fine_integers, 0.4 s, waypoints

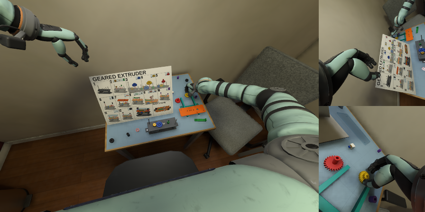R 550 -336 31, 0 0 -100, 100 8 0, 28, tips 13 19 105, 20 59 106, 6 59 106. L 464 159 437, 1 0 -100, -66 75 -1, 20, tips 13 -23 105, 20 -56 105, 5 -56 105. Base. Head -13 54. Camera 97 -16 679, 51 -13 -85, -22 -98 1
55037,-33575,3143,-21347,-23047,-46,2758,1261,1880,10452,1992,5882,10578,556,5914,10571,46434,15914,43706,-11064,29339,-68,2034,1269,-2276,10464,1991,-5577,10548,497,-5562,10528,0,0,0,-2208,9497

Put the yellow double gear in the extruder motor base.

55085,-33585,2112,-21354,-23051,-42,1318,1269,2518,10450,1992,4888,10580,555,5031,10569,46457,15909,43701,-11066,29343,-82,2077,1285,-2264,10463,1998,-5598,10548,451,-5533,10531,-10,0,-1,-2216,9475
